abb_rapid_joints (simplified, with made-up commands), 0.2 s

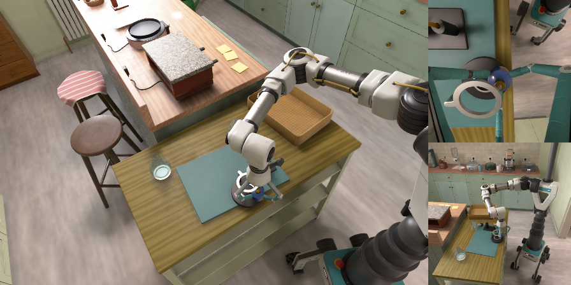R joints 75 60 -84 111 -101 85 152, 440 -229 26, -1 0 -100, 19 98 0, 41, tips 0 -27 167, 24 14 167, -24 14 167. Torso joints 334. Base. Camera 566 226 955, 0 -62 -78, -99 11 -9
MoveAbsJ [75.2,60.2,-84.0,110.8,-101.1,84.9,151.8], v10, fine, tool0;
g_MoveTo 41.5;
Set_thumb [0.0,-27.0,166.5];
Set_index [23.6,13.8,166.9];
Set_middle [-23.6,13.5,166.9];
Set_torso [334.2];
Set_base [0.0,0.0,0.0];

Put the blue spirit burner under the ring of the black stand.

MoveAbsJ [75.5,60.9,-83.4,106.8,-100.8,84.4,147.0], v150, fine, tool0;
g_MoveTo 26.6;
Set_thumb [0.0,-19.3,163.5];
Set_index [14.4,8.0,162.8];
Set_middle [-13.8,8.2,162.7];
Set_base [0.1,0.1,0.0];
